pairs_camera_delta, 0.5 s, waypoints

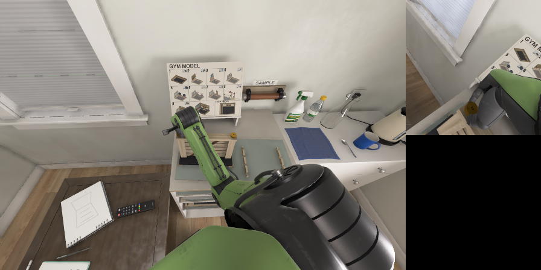R -114 -8 717, -1 61 79, -43 -72 55, 13, tips 10 27 124, 18 65 126, 7 45 75, -10 41 68. Base. Head -33 52. Camera 791, 0 -62 -79

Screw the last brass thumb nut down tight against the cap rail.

position x=+0 y=+0 z=+0 rotation rx=+0.0 ry=+0.1 rz=+0.0 grip=+8 thumb thumb_x=+0 thumb_y=-5 thumb_z=-1 index index_x=+1 index_y=+5 index_z=-1 middle middle_x=+0 middle_y=+0 middle_z=-1 ring ring_x=+0 ring_y=+0 ring_z=+0 | base forward=+0 left=+0 turn_left=+0.0
